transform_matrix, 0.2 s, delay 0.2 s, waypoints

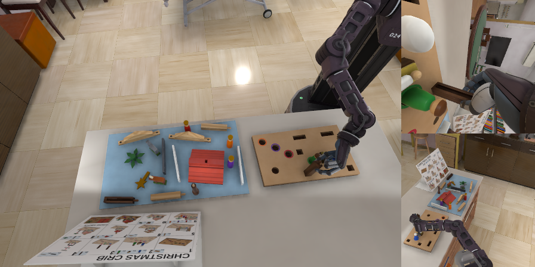R 720 -259 842, 33 -75 -58, 92 39 1, 15, tips 10 25 104, 19 53 105, 4 53 105, -8 34 50, -18 33 46. Base. Camera 1079 -525 1597, -44 -20 -87, -28 96 -7
matrix: -0.219 0.920 0.326 0.720 0.535 0.393 -0.748 -0.259 -0.816 0.011 -0.578 0.842; gripper: 0.015; thumb: 0.010 0.025 0.104; index: 0.019 0.053 0.105; middle: 0.004 0.053 0.105; ring: -0.008 0.034 0.050; little: -0.018 0.033 0.046
base: 0.000 0.000 0.000

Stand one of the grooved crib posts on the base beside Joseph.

matrix: -0.221 0.924 0.313 0.720 0.531 0.383 -0.755 -0.259 -0.818 0.000 -0.576 0.828; gripper: 0.001; thumb: 0.019 0.066 0.080; index: 0.017 0.030 0.095; middle: 0.004 0.032 0.094; ring: -0.008 0.034 0.049; little: -0.018 0.033 0.044
base: 0.000 0.001 0.000
